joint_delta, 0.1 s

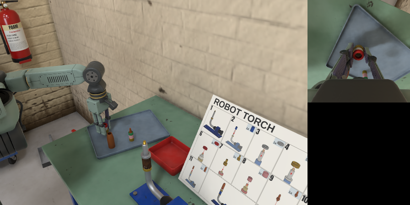R joints -67 89 87 127 89 93 32, 610 26 42, -1 0 -100, 100 -3 -1, 28. Torso joints 616. Base. Camera -3 -650 673, 71 49 -51, 53 -84 -7

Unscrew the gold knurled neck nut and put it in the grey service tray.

R499490518502519489553491 B500500500
